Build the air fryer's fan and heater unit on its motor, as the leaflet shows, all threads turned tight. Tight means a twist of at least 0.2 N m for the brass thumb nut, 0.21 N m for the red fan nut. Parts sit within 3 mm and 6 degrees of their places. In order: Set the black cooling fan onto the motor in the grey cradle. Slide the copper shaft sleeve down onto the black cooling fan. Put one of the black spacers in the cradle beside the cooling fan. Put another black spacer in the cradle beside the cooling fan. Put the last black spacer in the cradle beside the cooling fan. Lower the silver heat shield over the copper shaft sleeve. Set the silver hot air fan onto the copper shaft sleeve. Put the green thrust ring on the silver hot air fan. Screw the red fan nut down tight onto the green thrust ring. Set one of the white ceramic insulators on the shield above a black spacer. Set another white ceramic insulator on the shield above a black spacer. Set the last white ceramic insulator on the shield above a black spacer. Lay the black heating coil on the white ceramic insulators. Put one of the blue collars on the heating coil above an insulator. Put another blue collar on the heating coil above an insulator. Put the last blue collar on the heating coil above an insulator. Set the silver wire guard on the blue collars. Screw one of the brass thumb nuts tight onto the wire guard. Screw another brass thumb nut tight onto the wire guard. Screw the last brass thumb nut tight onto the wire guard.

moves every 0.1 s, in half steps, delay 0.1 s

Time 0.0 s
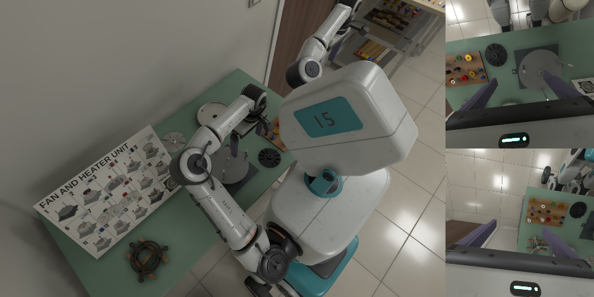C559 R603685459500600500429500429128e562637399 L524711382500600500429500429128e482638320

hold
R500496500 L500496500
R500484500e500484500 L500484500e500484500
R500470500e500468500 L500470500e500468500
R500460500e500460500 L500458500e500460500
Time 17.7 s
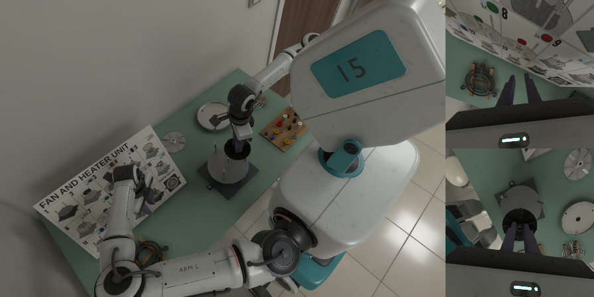C559 R513704374501600500474500597020e572635423 L435729325500600500519500598026e454639256

R465544490
R479542494
R492530497
R498518500
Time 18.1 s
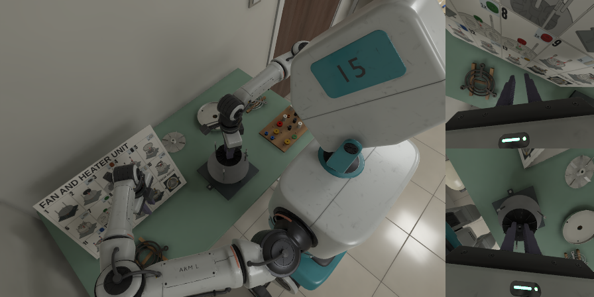C559 R507712372500600500474500597020e565640419 L435729325500600500519500598026e454639256

R500508500
R500502500
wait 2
R500500500
R500502500
R500506500
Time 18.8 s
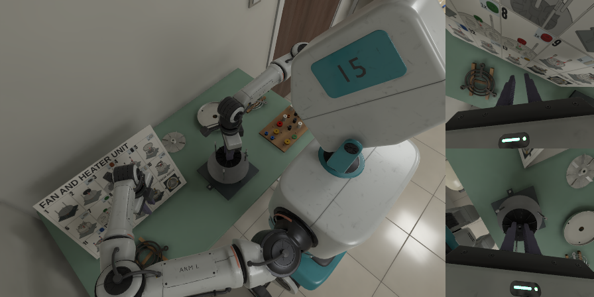C559 R507714372500600500474500597020e565641419 L435728325500600500519500598026e454639256

R500508500
R500508500
R500508500
R500506500
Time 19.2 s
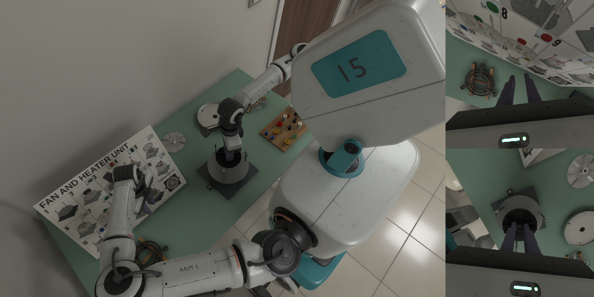C559 R507716372500600500474500597020e565642419 L435729325500600500519500598026e454639256

hold
hold
R500516500
R500532500
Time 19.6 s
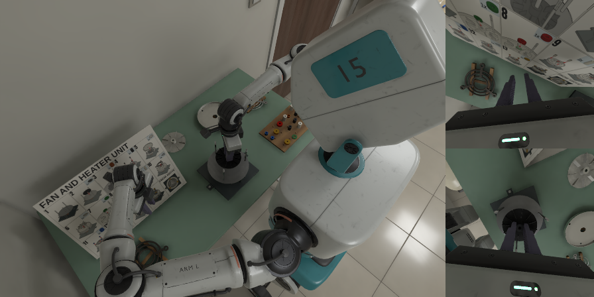C559 R507716372500600500474500597020e565642419 L435729325500600500519500598026e454639256

R500546500
R500554500
R500546500
R500530500
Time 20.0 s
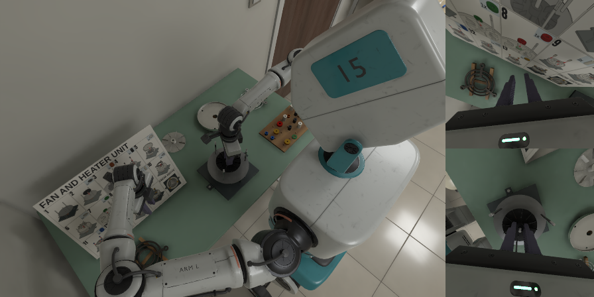C559 R507726372500600500474500597020e564647419 L435729325500600500519500598026e454639256

R500516500
R500508500500500500510
R500502500500500500505
hold
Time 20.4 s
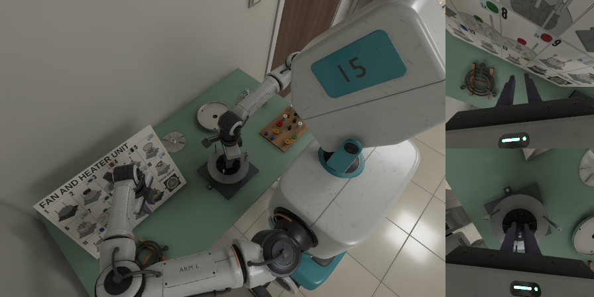C559 R507731372500600500474500597020e564650419 L435728325500600500519500598026e454639256

hold
hold
hold
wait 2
R500486500
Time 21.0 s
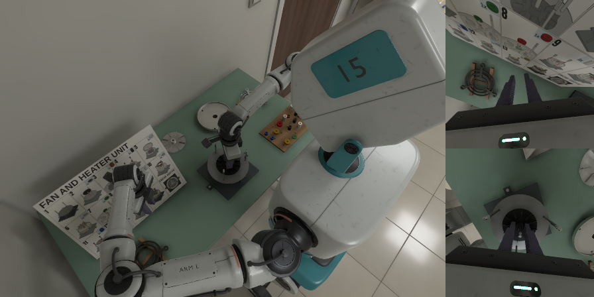C559 R507731372500600500474500597025e564650419 L435729325500600500519500598026e454639256

R500468500
R500444500
R502426502
R511426511
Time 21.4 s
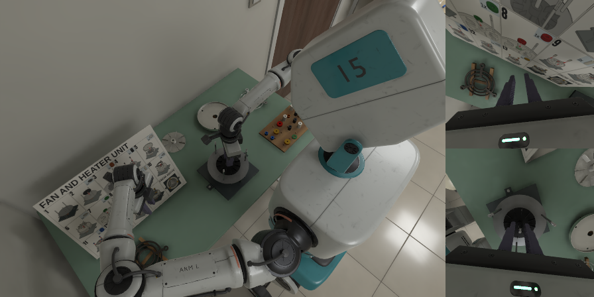C559 R507723372500600500474500597025e565646419 L435729325500600500519500598026e454639256

R525438524500502498500
R547448545500508498500
R569460565500510500500
R578484574500510500500
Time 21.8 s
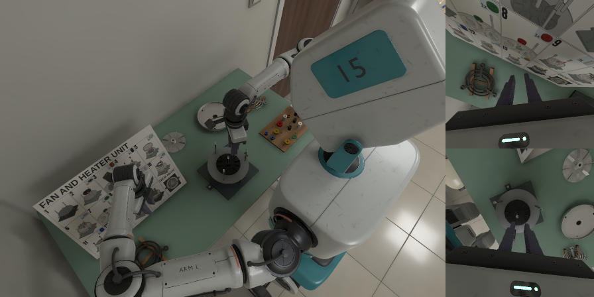C559 R514708380500600500478500597025e577638427 L435729325500600500519500598026e454639256

R581508576500510498500e597502542
R583528576500510498500e602510535
R583536578500512498500
R583540578500512498500
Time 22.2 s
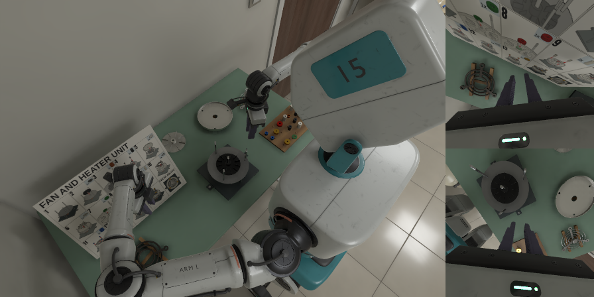C559 R530709395499600500484500599025e595639434 L435729325500600500519500598026e454639256

R583540578500512498500
R583538578502510500500
R583538578502510500500
R583538578500512498500
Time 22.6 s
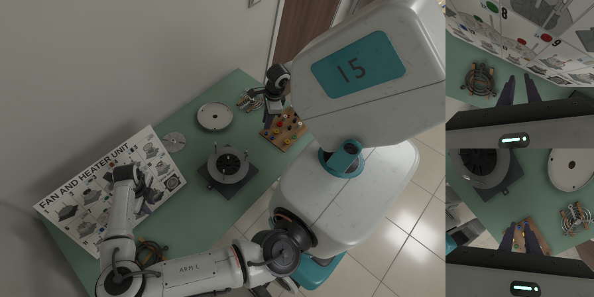C559 R549718412499600500493500600025e620645437 L435729325500600500519500598026e454639256

R583538580500512498500e596514478
R583538580502510500500e586510473
R581536576502510500500e575510472
R570534567500512500500e558508474
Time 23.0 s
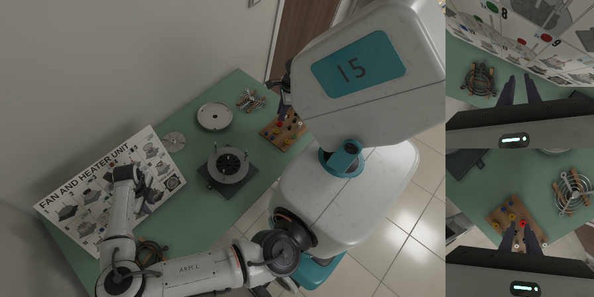C559 R567727430499600500502500600025e642648432 L435728325500600500519500598026e454639256

R556530554500510498500
R538524536 L500500500
R522518520502502500500
R509510509
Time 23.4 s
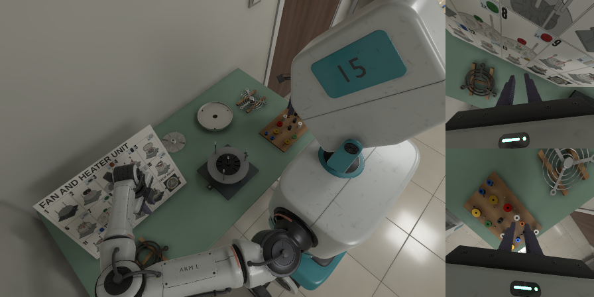C559 R581734443500600500508500600025e652650427 L435728325500600500519500598026e454639256

R502506504
hold
hold
hold
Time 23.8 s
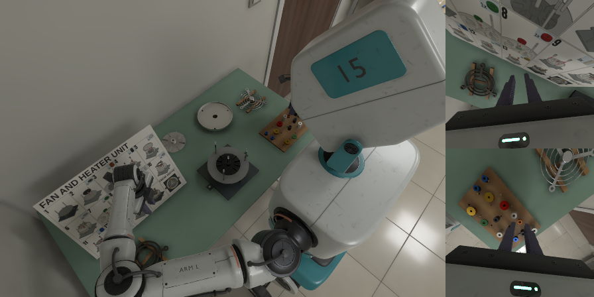C559 R581735444500600500509500600025e653650427 L435729325500600500519500598026e454639256

R500510498
R500522498
R500534500
R500540500
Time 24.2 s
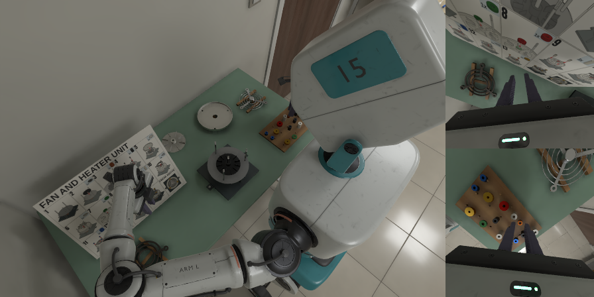C559 R581738443500600500509500600025e652651427 L435728325500600500519500598026e454639256

R500532500
R500520500
R498510500
R500504500
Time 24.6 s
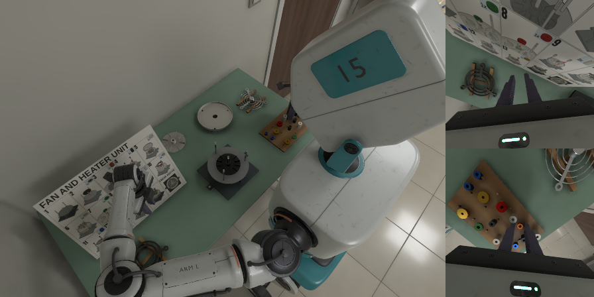C559 R581745443500600500509500600025e651652428 L435728325500600500519500598026e454639256

hold
R500500500500500500475
hold
hold
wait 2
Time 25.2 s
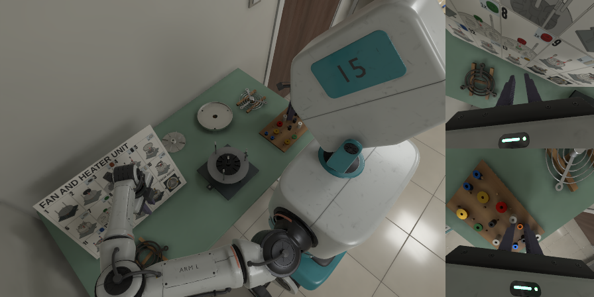C559 R581745443500600500509500600014e650652428 L435728325500600500519500598026e454639256

hold
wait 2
R500486500
R500470500
R498454496
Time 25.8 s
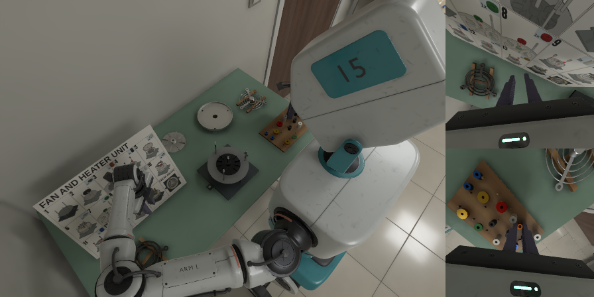C559 R581744443500600500509500600013e651652428 L435728325500600500519500598026e454639256

R491446491
R482456484
R471472473
R453474457
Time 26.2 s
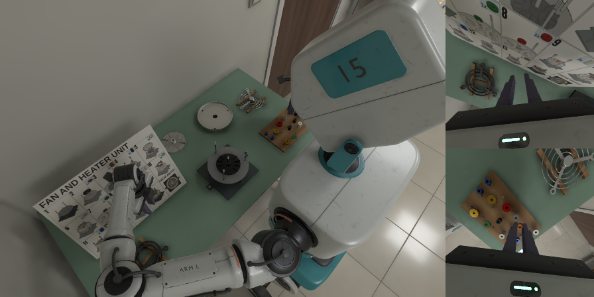C559 R578733441500600500509500600013e650650428 L435728325500600500519500598026e454639256

R437470440e446486526 Le500502500
R424466428
R419462424
R419462422
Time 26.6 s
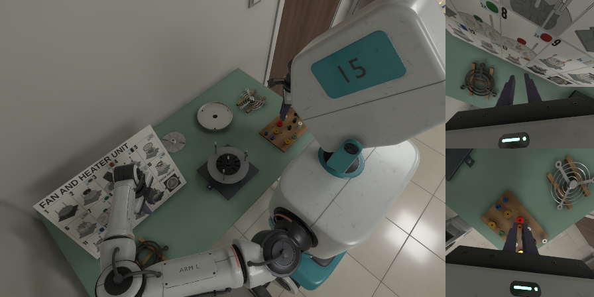C559 R566727429500600501509499600013e640648433 L435728325500600500519500598026e454640256

R419462422
R417462422e395474511
R417462422
R419462422
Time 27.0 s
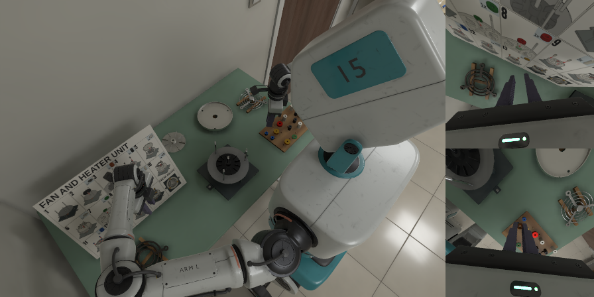C559 R548718411500600501509499600013e618644437 L435728325500600500519500598026e454639256

R419464422
R421464424
R424466428
R438474442
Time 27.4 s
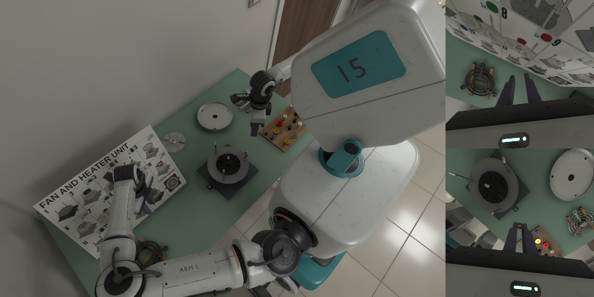C559 R530710394501600501509499600013e593639434 L435728325500600500519500598026e454639256

R453486455
R453500457
R451516453e442498468
R449528451e442508466
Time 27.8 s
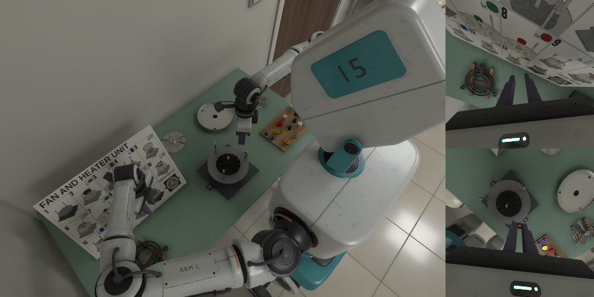C559 R516707380500600500509500600013e574637425 L435728325500600500519500598026e454640256

R453530455e448514467
R469528471
R485520488
R495512494
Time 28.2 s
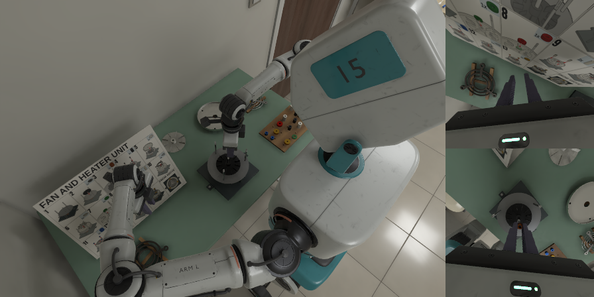C559 R508713372500600500509500600013e565640419 L435729325500600500519500598026e454640256

R498508498
hold
hold
hold
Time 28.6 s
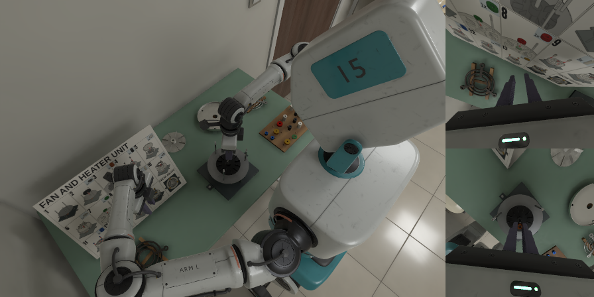C559 R507715372500600500509500600013e565641419 L435728325500600500519500598026e454640256

hold
R500502502
R500506502
R500508500
R500508500
R500508500
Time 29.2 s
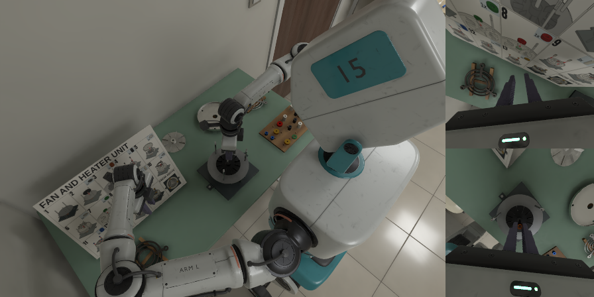C559 R507716372500600500509500600013e565641419 L435728325500600500519500598026e454640256

R500506500
hold
hold
hold
R500512500
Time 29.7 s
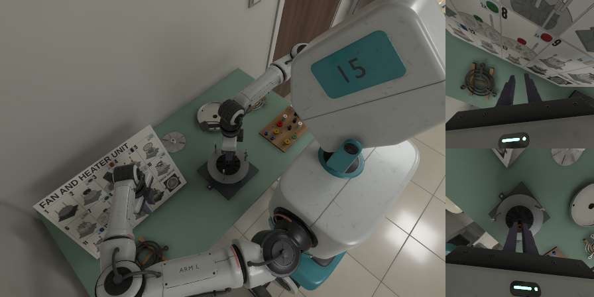C559 R507717372500600500509500600013e565642419 L435728325500600500519500598026e454640256

R502524500
R500534500
R500538500
R500532500
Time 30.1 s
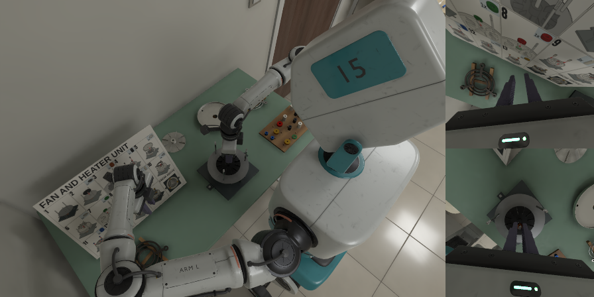C559 R507724372500600500509500600013e565646419 L435728325500600500519500598026e454640256

R500520500
R500510500
R500504500500500500510
R500502500500500500507
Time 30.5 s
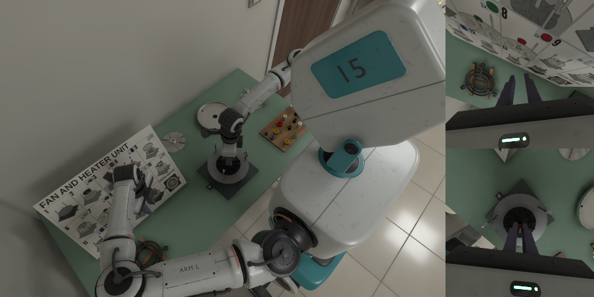C559 R507727372500600500509500600013e565647419 L435728325500600500519500598026e454640256

hold
hold
hold
hold
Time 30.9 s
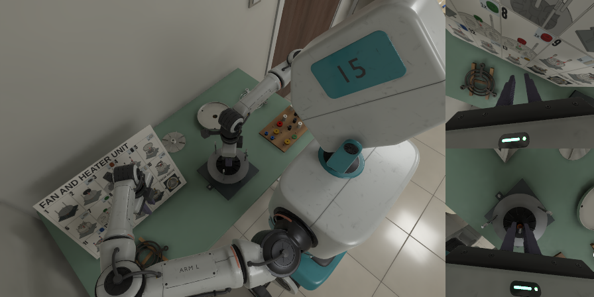C559 R507727372500600500509500600020e565647419 L435728325500600500519500598026e454640256

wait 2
R500486500
R500470500
R500450500
R502436502500500500505
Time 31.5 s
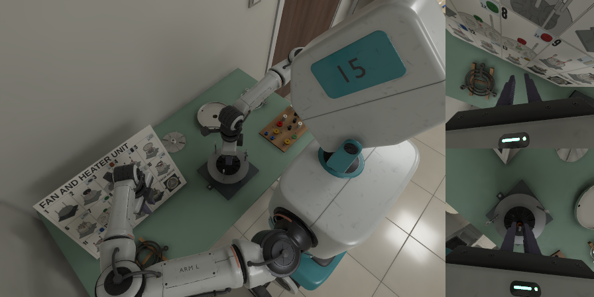C559 R507723372500600500509500600020e565646419 L435728325500600500519500598026e454640256

R520436516
R542444532
R565456547
R583468560
